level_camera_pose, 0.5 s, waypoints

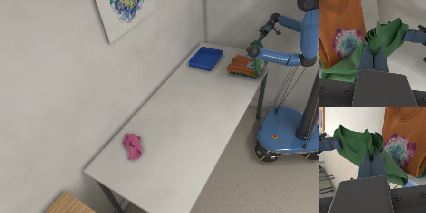R 615 1054 1740, -66 55 -51, 4 70 71, 5. L 526 1054 1603, 21 54 81, 63 -71 31, 7. Base. Camera 2086, -11 68 73, 99 16 0
R654763685434555449504570571005 L632763651521554581563429531007 B500500500

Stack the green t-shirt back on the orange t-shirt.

R631787700443552436514583555000 L609787665537551577545417533000
